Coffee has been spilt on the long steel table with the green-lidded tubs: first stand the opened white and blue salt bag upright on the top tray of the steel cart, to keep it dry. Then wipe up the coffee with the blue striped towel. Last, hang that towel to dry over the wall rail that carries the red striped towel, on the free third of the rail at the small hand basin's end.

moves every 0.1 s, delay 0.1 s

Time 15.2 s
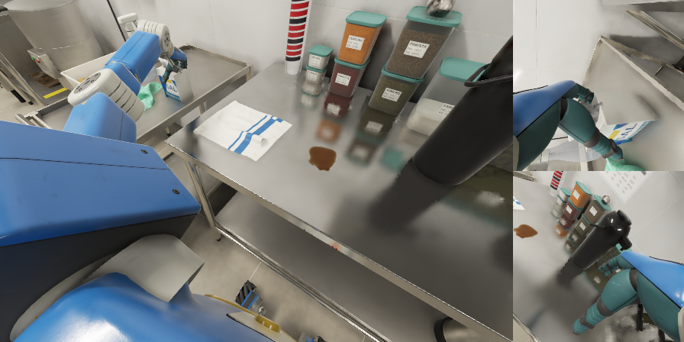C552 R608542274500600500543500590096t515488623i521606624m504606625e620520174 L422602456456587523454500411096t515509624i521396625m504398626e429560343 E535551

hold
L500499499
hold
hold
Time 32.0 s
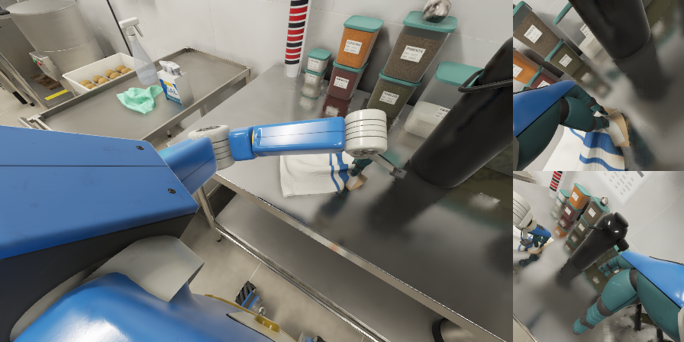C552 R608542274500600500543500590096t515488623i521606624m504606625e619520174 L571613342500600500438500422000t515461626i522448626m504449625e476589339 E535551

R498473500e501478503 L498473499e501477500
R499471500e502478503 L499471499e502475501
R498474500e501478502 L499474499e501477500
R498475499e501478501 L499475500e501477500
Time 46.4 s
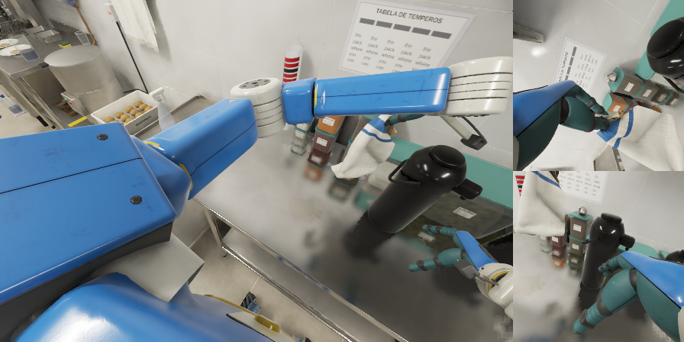C552 R600626293468589533566496575096t515488623i521606624m504606625e628558185 L583581356473589536444516419000t515461626i522448626m504449625e502560338 E535551

hold
hold
hold
hold
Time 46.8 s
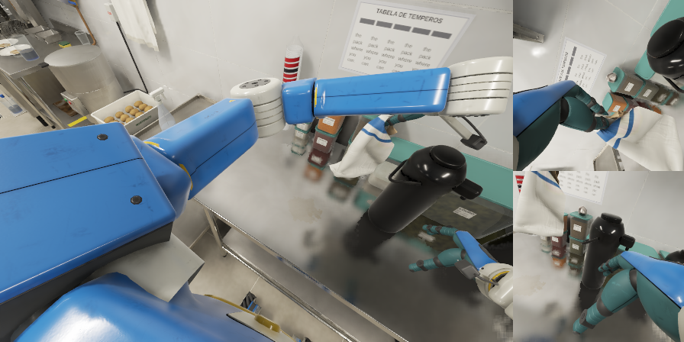C552 R600626293468589533566496575096t515488623i521606624m504606625e628558185 L583581356473589536444516419000t515461626i522448626m504449625e502560338 E535551

hold
hold
hold
hold
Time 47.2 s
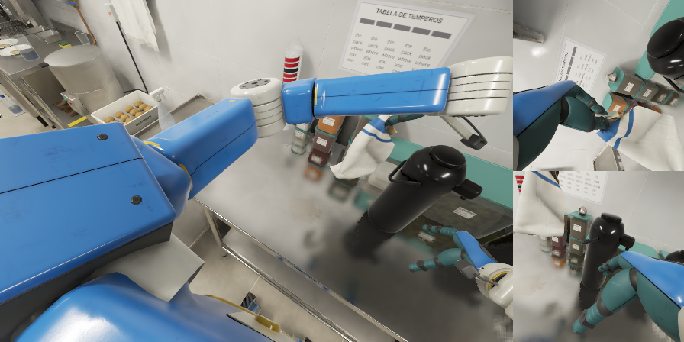C552 R600626293468589533566496575096t515488623i521606624m504606625e628558185 L583581356473589536444516419000t515461626i522448626m504449625e502560338 E535551

hold
hold
hold
hold
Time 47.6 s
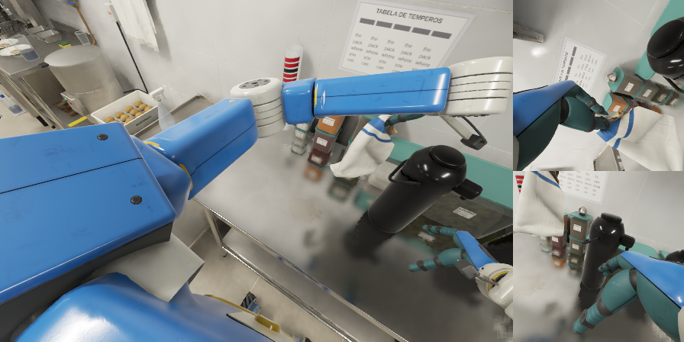C552 R600626293468589533566496575096t515488623i521606624m504606625e628558185 L583581356473589536444516419000t515461626i522448626m504449625e502560338 E535551

hold
hold
hold
hold
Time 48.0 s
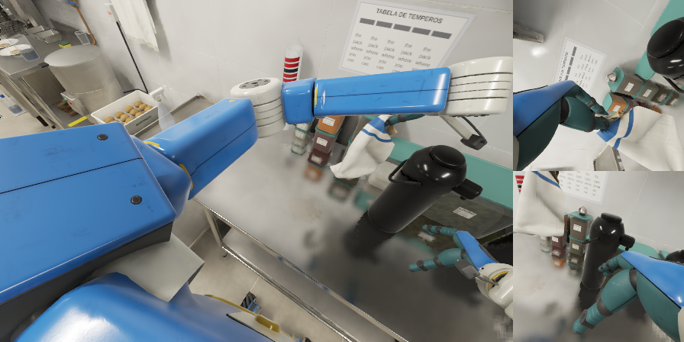C552 R600626293468589533566496575096t515488623i521606624m504606625e628558185 L583581356473589536444516419000t515461626i522448626m504449625e502560338 E535551

hold
hold
hold
Re499505499
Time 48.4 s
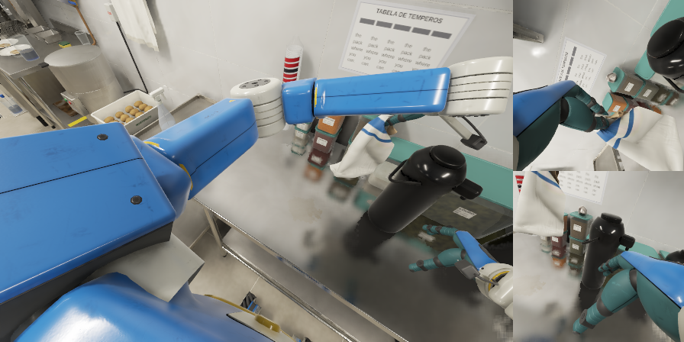C552 R600626293468589533566496575096t515488623i521606624m504606625e628558185 L583581356473589536444516419000t515461626i522448626m504449625e502560338 E535551

Re497514494
Re494524491
Re492529490
Re490532489
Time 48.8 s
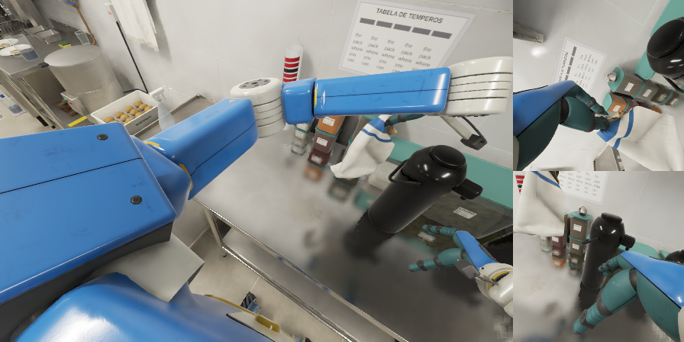C552 R600626293468589532566496575096t515488623i521606624m504606625e627562183 L583581356473589536444516419000t515461626i522448626m504449625e502560338 E535551

Re488534489 L498498499
Re485538491
Re482540492
Re479542494
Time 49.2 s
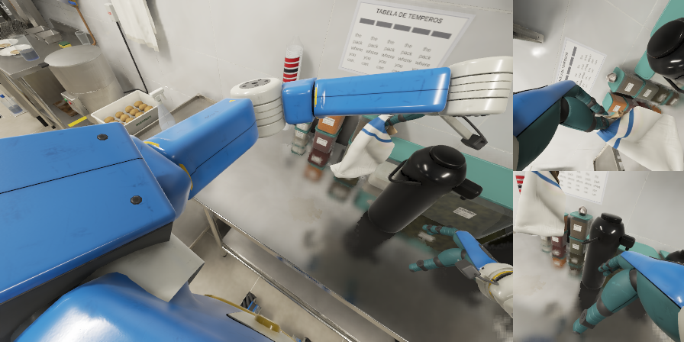C552 R600626293468589532566496575096t515488623i521606624m504606625e622576179 L583581356473589536444516419000t515461626i522448626m504449625e502560338 E535551

Re476544496
R498499500e473546499
Re469546502
Re465545505
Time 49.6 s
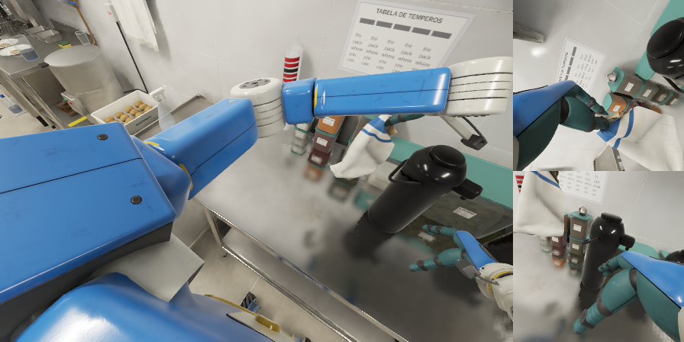C552 R600626293468589532566496575096t515488623i521606624m504606625e613593176 L583581356473589536444516419000t515461626i522448626m504449625e502560338 E535551

Re463544509
Re460543513
Re458540517
Re456536521
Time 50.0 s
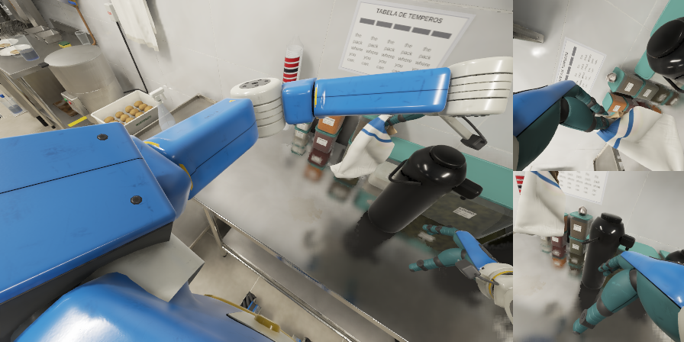C552 R600626293468589533566496575096t515488623i521606624m504606625e598611179 L583581356473589536444516419000t515461626i522448626m504449625e502560338 E535551

Re454533525
R499498500e453528528
Re453524531
Re453520534
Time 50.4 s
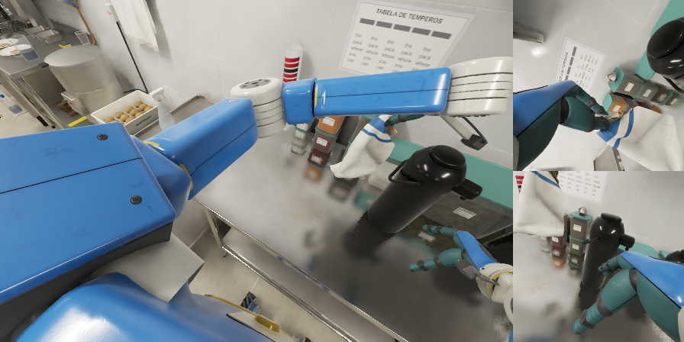C552 R601626293468589533566496575096t515488623i521606624m504606625e580624188 L583581356473589536444516419000t515461626i522448626m504449625e502560338 E535551

R498499500e462514530
Re479507518
hold
hold
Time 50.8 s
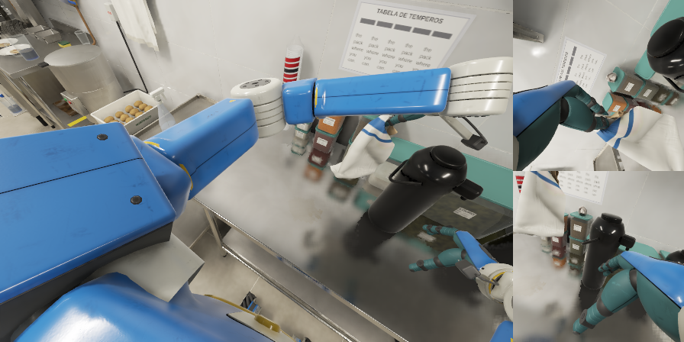C552 R601626293468589533566496575096t515488623i521606624m504606625e565630199 L583581356473589536444516419000t515461626i522448626m504449625e503560338 E535551

hold
hold
hold
hold
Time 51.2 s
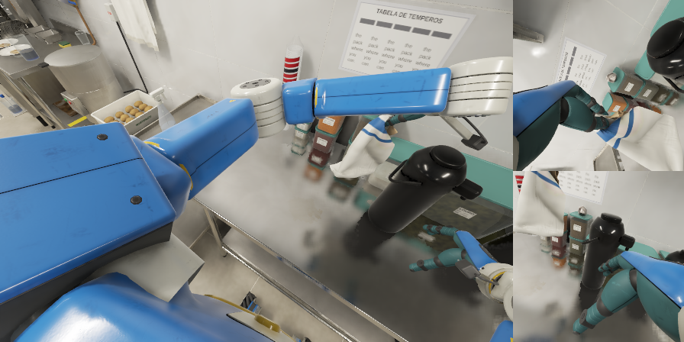C552 R601626293468589533566496575096t515488623i521606624m504606625e565630199 L583581356473589536444516419000t515461626i522448626m504449625e503560338 E535551

hold
hold
hold
hold
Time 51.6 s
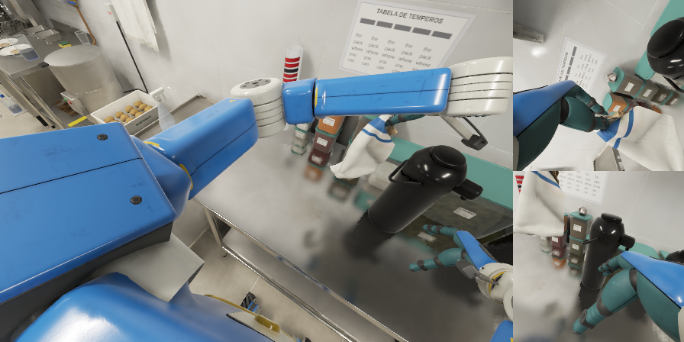C552 R601626293468589533566496575096t515488623i521606624m504606625e565630199 L583581356473589536444516419000t515461626i522448626m504449625e503560338 E535551

hold
hold
hold
hold
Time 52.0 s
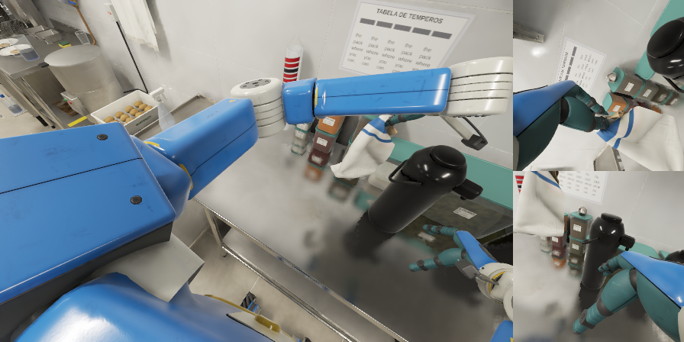C552 R601626293468589533566496575096t515488623i521606624m504606625e565630199 L583581356473589536444516419000t515461626i522448626m504449625e503560338 E535551

E508493
E530474
E557452
E573438
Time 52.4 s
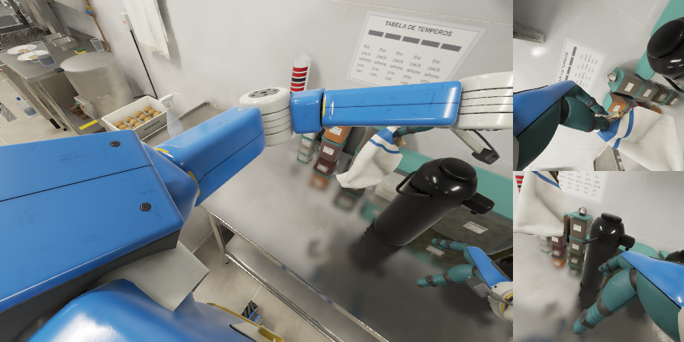C548 R604627286470589535571496571096t515488623i521606624m504606625e563631194 L591582349475589538439516422000t515461626i522448626m504449625e509561337 E539548

E568443
hold
hold
hold
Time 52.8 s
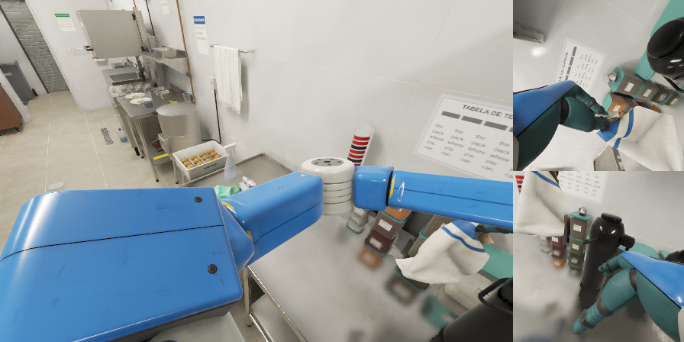C536 R615632256480589541586496550096t515488623i521606624m504606625e552636177 L618587321486589543421516440000t515461626i522448626m504449625e537566329 E554535

hold
hold
hold
hold
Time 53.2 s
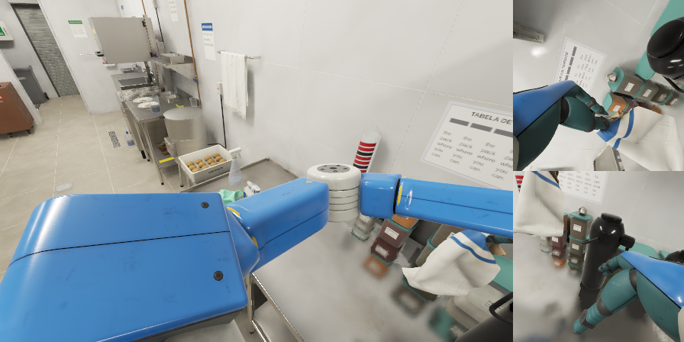C535 R616632254481589541587496549096t515488623i521606624m504606625e551636177 L619587319486589543420516442000t515461626i522448626m504449625e538566329 E554534

B499500502
B494503514
B486506531
B478509547
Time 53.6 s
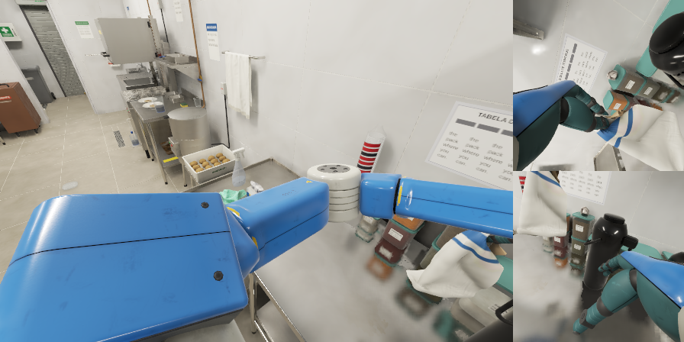C535 R615633255480589541587497549096t515488623i521606624m504606625e549636177 L619587319486589543420516442000t515461626i522448626m504449625e538566329 E554534

B474510555
B475510553
B480509544
B488505527
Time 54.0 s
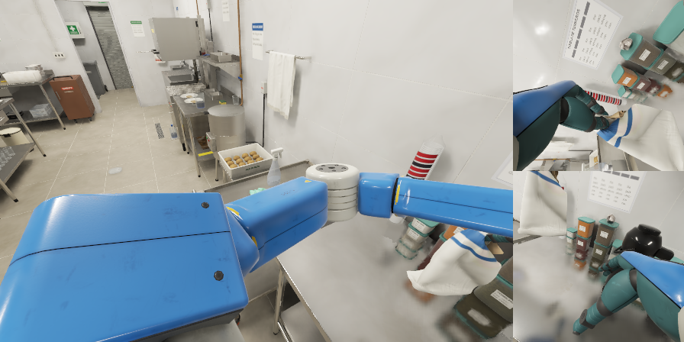C535 R616632254481589541587496549096t515488623i521606624m504606625e553636176 L619586319487589543421516441000t515461626i522448626m504449625e542566328 E554534

B495501512
R509503495 B500499508
B502500515
B502502525
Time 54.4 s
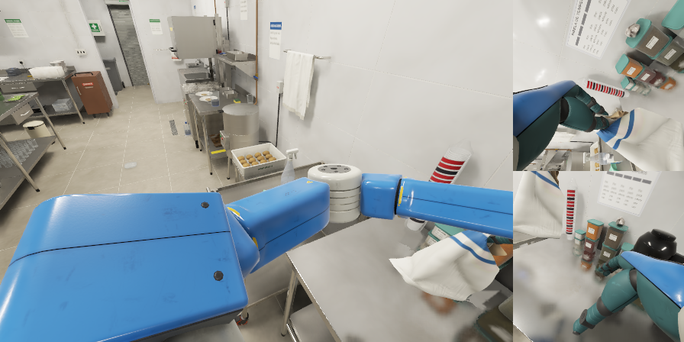C535 R616632254481589541587496549096t515488623i521606624m504606625e552636175 L620587318486589543420516442000t515461626i522448626m504449625e539566327 E554534

B501504534
B501505543
B502505551
B502505559
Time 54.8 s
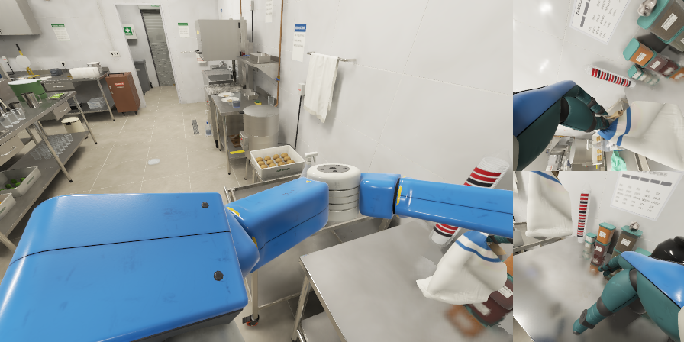C535 R615633255480589541587496549096t515488623i521606624m504606625e549636177 L619587319486589543420516442000t515461626i522448626m504449625e539566329 E554534

B502505565
B502506570
B502506573
B502506578
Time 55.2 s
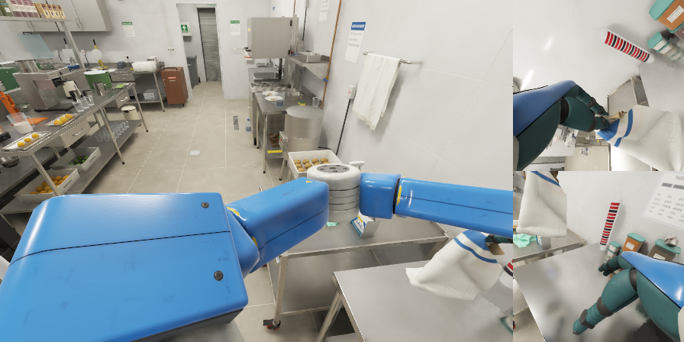C535 R615633254480589541587496549096t515488623i521606624m504606625e549636174 L619587319486589543420516442000t515461626i522448626m504449625e540566327 E554534

B502506580
B503507583
B503507583
B503507582
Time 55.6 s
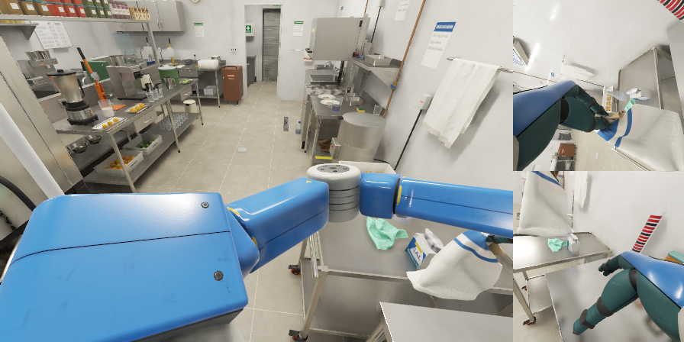C535 R615632254480589541587496549096t515488623i521606624m504606625e549636175 L619587319486589543420516442000t515461626i522448626m504449625e541566327 E554534

B502507581
B502507576
B502506574
B502505568
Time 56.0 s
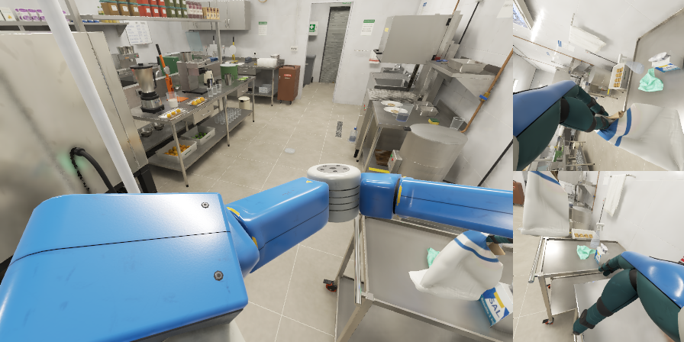C535 R615632254480589541587496549096t515488623i521606624m504606625e550636174 L619587319486589543420516442000t514461626i522448626m504449625e541566327 E554534

B502505562
B502505557
B502504549
B501503540
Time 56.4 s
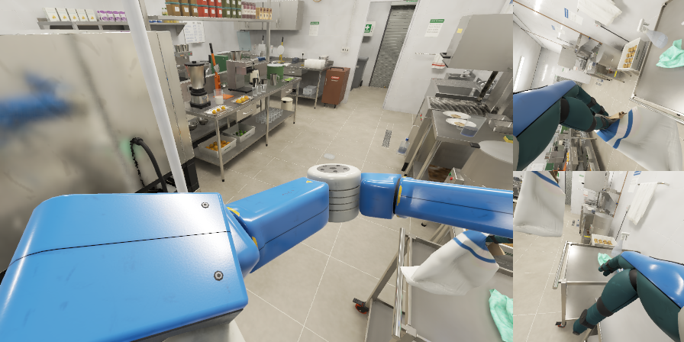C535 R616632254480589541587496549096t515488623i521606624m504606625e550636175 L619587319486589543420516442000t514461626i522448626m504449625e540566327 E554534

B501503532
B501502523
B501501515
hold
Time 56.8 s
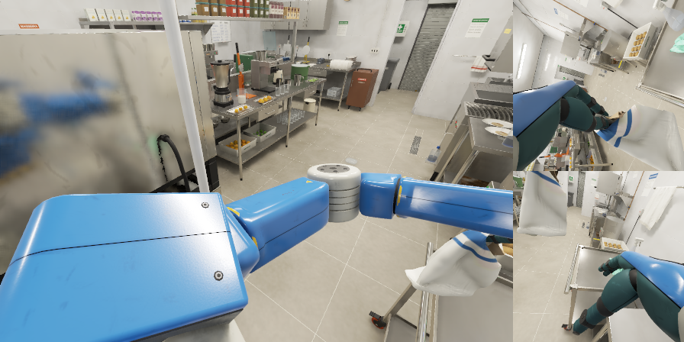C535 R616632254481589541587496549096t515488623i521606624m504606625e551636175 L619587319486589543420516442000t514461626i522448626m504449625e539566328 E554534

hold
hold
hold
hold
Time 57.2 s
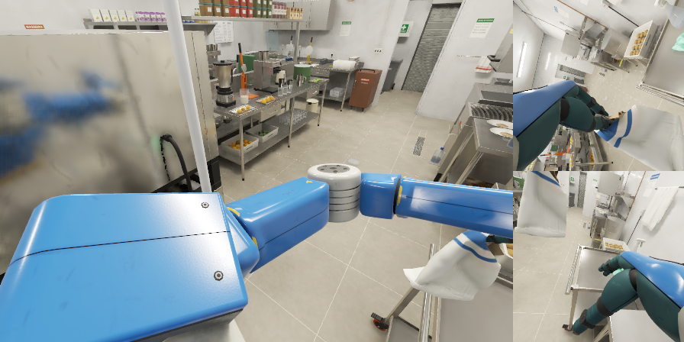C535 R616632254480589541587496549096t515488623i521606624m504606625e551636177 L619587319486589543420516442000t514461626i522449626m504449625e538566329 E554534

hold
hold
hold
hold
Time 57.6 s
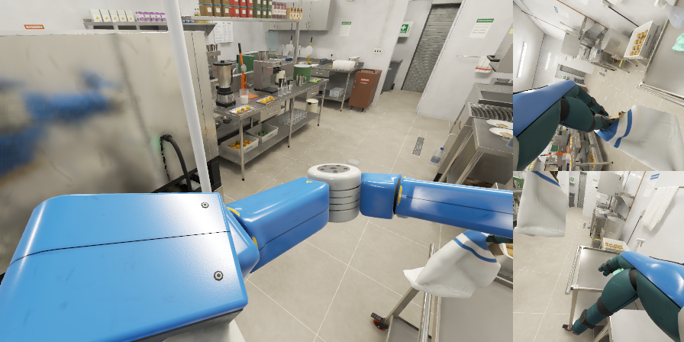C535 R616632254480589541587496549096t515488623i521606624m504606625e551636176 L619587319486589543420516442000t514461626i522449626m504449625e538566329 E554534

hold
hold
hold
hold
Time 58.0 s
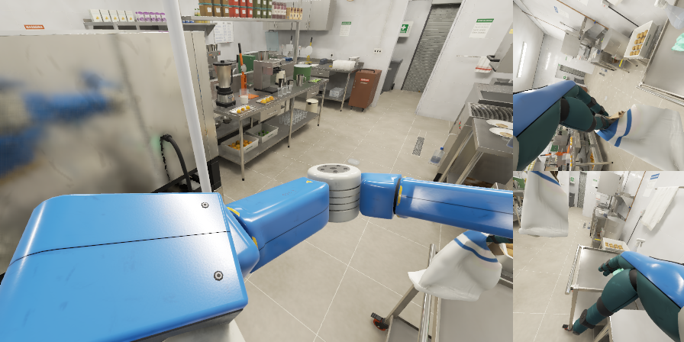C535 R616632254480589541587496549096t515488623i521606624m504606625e551636177 L619587319486589543420516442000t514461626i522448626m504449625e538566329 E554534

hold
hold
hold
hold
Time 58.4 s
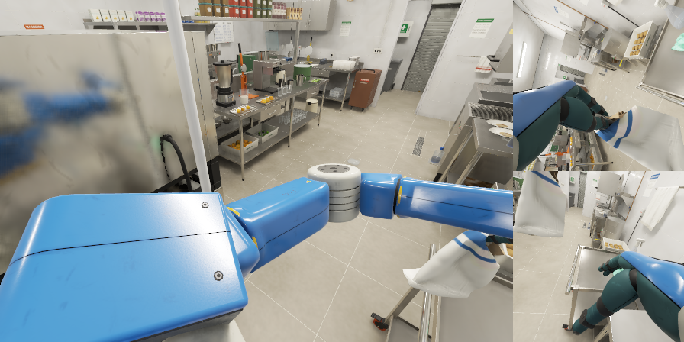C535 R616632254480589541587496549096t515488623i521606624m504606625e551636176 L619587319486589543420516442000t514461626i522449626m504449625e538566329 E554534

hold
hold
hold
hold
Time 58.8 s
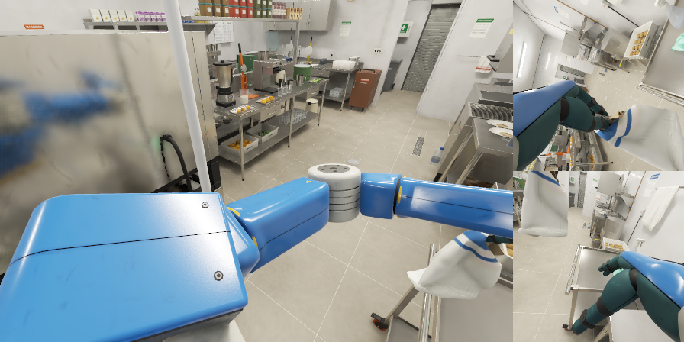C535 R616632254480589541587496549096t515488623i521606624m504606625e551636177 L619587319486589543420516442000t514461626i522448626m504449625e538566329 E554534

hold
hold
hold
hold
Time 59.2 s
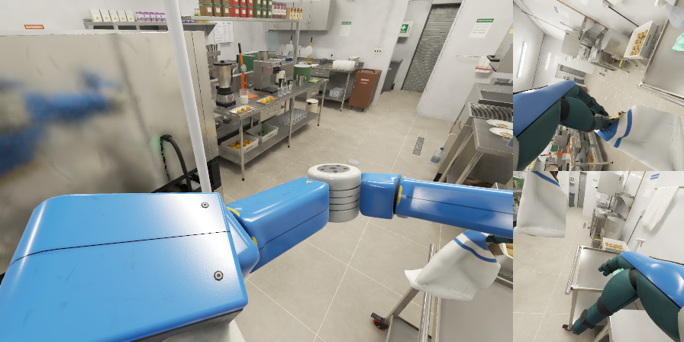C535 R616632254480589541587496549096t515488623i521606624m504606625e551636176 L619587319486589543420516442000t514461626i522448626m504449625e538566329 E554534

hold
hold
hold
hold
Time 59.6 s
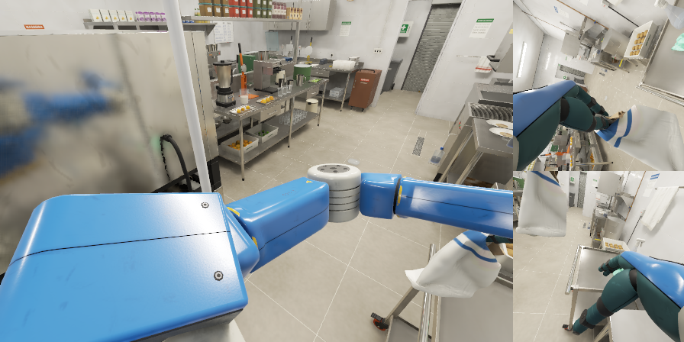C535 R616632254480589541587496549096t515488623i521606624m504606625e551636176 L619587319486589543420516442000t514461626i522448626m504449625e538566329 E554534

hold
hold
hold
hold
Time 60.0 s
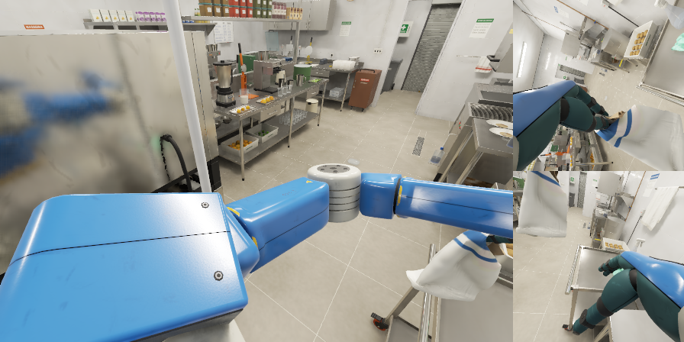C535 R616632254480589541587496549096t515488623i521606624m504606625e551636176 L619587319486589543420516442000t514461626i522448626m504449625e538566329 E554534

hold
hold
hold
hold
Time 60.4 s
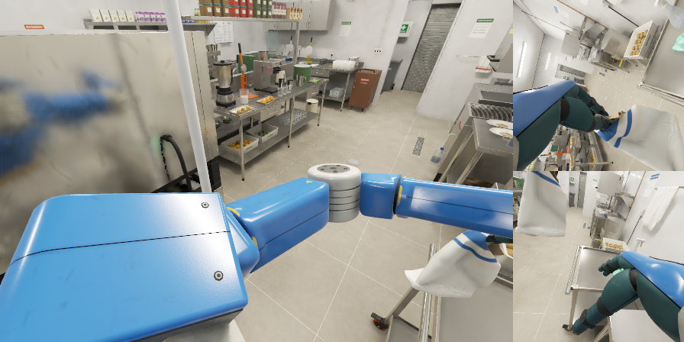C535 R616632254480589541587496549096t515488623i521606624m504606625e551636176 L619587319486589543420516442000t514461626i522449626m504449625e538566329 E554534

hold
hold
hold
hold
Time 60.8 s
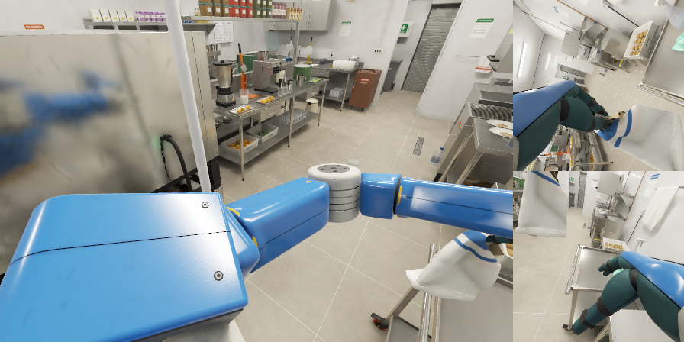C535 R616632254480589541587496549096t515488623i521606624m504606625e551636176 L619587319486589543420516442000t514461626i522448626m504449625e538566329 E554534

hold
hold
hold
hold
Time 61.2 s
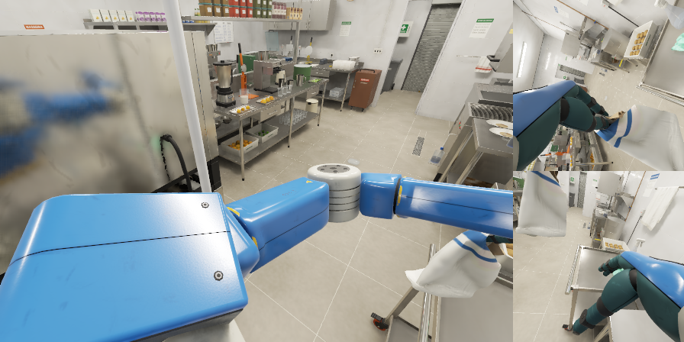C535 R616632254480589541587496549096t515488623i521606624m504606625e551636176 L619587319486589543420516442000t514461626i522449626m504449625e538566329 E554534

hold
hold
hold
hold
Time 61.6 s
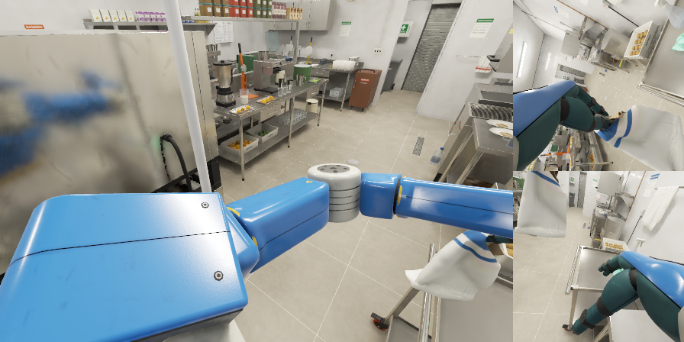C535 R616632254480589541587496549096t515488623i521606624m504606625e551636176 L619587319486589543420516442000t514461626i522449626m504449625e538566329 E554534

hold
hold
hold
hold
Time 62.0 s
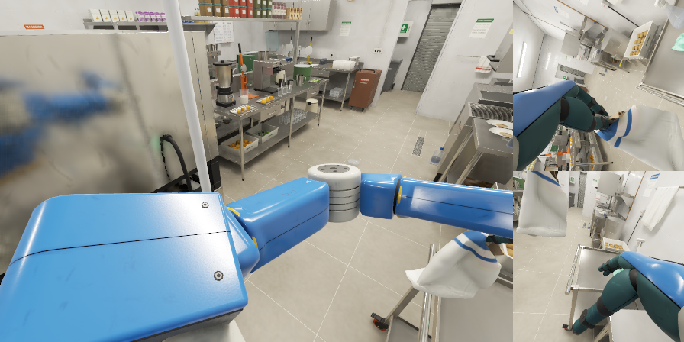C535 R616632254480589541587496549096t515488623i521606624m504606625e551636176 L619587319486589543420516442000t514461626i522448626m504449625e538566329 E554534

hold
E499499
E485496
E458489
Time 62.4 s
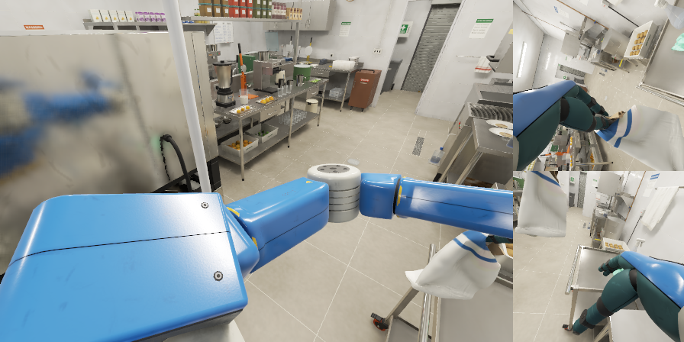C535 R615632255480589541587496550096t515488623i521606624m504606625e551636177 L619587319486589543421516441000t514461626i522448626m504449625e538566329 E554534

E424481
E393473
E371467
E363465
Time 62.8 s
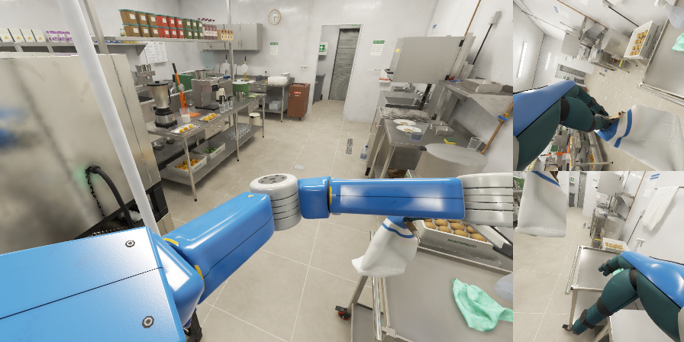C530 R601634289468589533566496575096t515488623i521606624m504606625e565638195 L583589352473589536444516419000t514461626i522448626m504449625e503568335 E535530

E372467
E394473
E428482
hold
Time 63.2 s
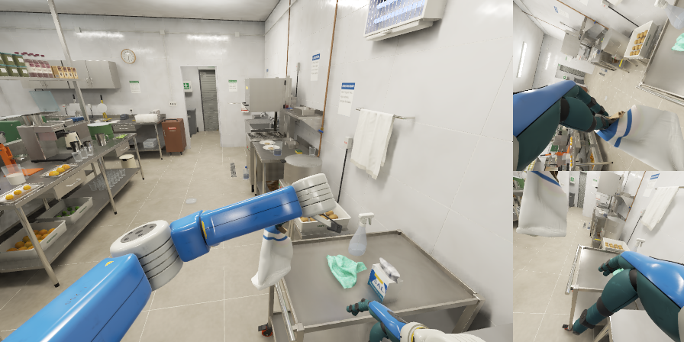C523 R556637331456589512519496598096t515488623i521606624m504606625e573641231 L509592376458589518492516402000t514461626i522448626m504449625e449571320 E505522

hold
hold
hold
hold
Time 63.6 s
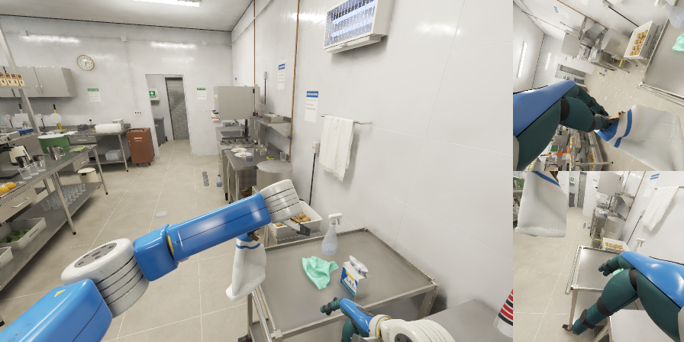C521 R546638335455589508510496599096t515488623i521606624m504606625e572641237 L496592376457589514501516401000t514461626i522449626m504449625e441571315 E500521

hold
hold
B502500504
B507499514
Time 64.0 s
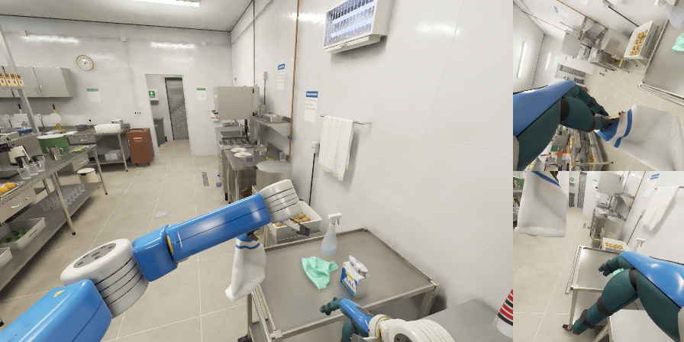C521 R546638335455589508510496599096t515488623i521606624m504606625e572641237 L496592376457589514501516401000t514461626i522448626m504449625e441571315 E500521

B513498528
B520497542
B525497553
B530497563
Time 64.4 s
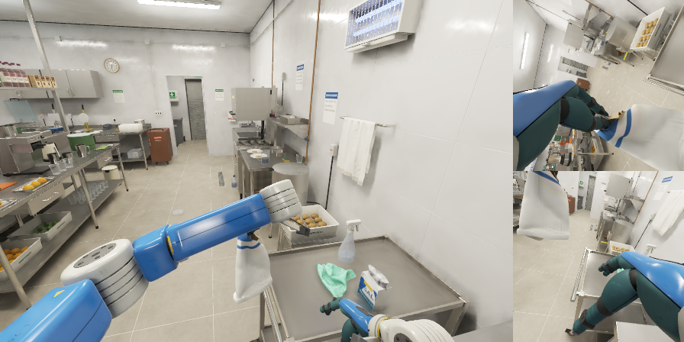C521 R546638336455589508510496599096t515488623i521606624m504606625e572641236 L496592376457589514501516401000t514461626i522449626m504449625e442572316 E500521

B533496569
B535496574
B536497575
B534497572
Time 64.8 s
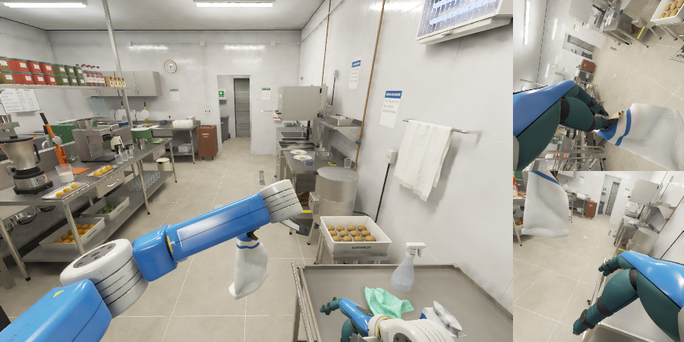C522 R546638335455589508510496599096t515488623i521606624m504606625e572641233 L496592376457589514501516401000t514461626i522449626m504449625e442571314 E500521

B532497568
B528497560
B523497550
B517497537
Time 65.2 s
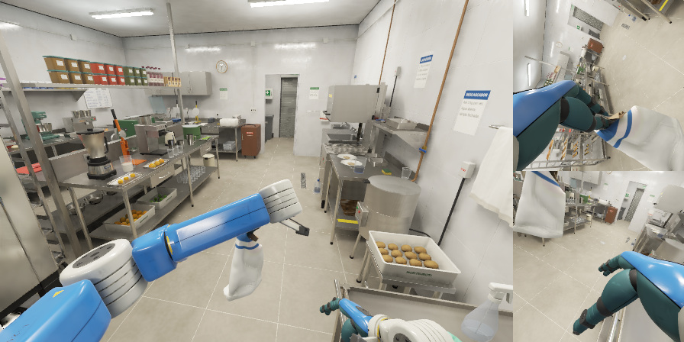C522 R546638335455589508510497599096t515488623i521606624m504606625e572641234 L496593375457589514501516401000t514461626i522449626m504449625e442571314 E500521

B511498524
B505500510
B504500502
B508500499
